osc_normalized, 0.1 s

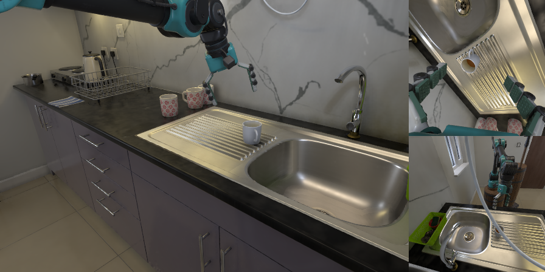R 712 552 205, 31 19 -93, -95 5 -31, 116. Camera 614 -264 441, 0 91 -41, 100 -2 -5

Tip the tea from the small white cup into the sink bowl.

[0.063, 0.048, -0.056, 0.061, 0.076, -0.069, -1.00]
